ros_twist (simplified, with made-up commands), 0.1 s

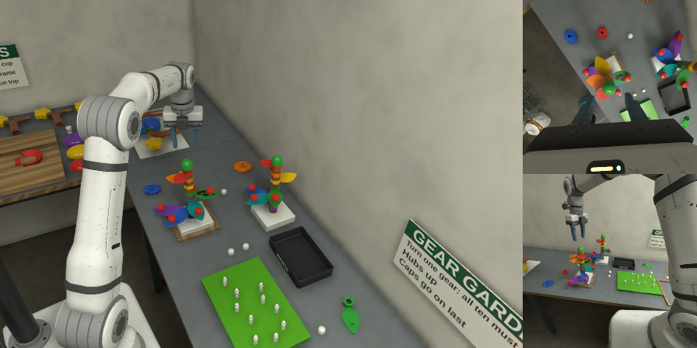R 468 410 337, 1 0 -100, 87 -50 0, 54. Base. Camera 65 -543 1037, 46 63 -62, 83 -56 4

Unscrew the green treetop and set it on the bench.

twist: {linear: {x: -0.008, y: -0.002, z: -0.061}, angular: {x: 0.00, y: 0.00, z: 0.00}}
gripper: {position: 0.054}
cmd_vel: {linear: {x: 0.000, y: 0.000}, angular: {z: 0.00}}
